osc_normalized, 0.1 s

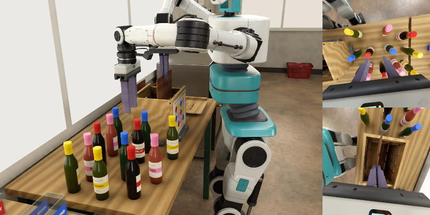R 345 -59 279, 0 0 -100, 97 -26 0, 3. L 458 262 252, 0 -1 -100, 26 97 -1, 50. Base. Camera 284 1287 614, 6 -94 -34, -100 -5 -3

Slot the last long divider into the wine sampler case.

[0.001, -0.001, -0.088, 0.000, 0.000, 0.000, 0.99, 0.000, 0.000, 0.000, 0.000, 0.000, 0.000, 0.22, 0.000, 0.000, 0.000]
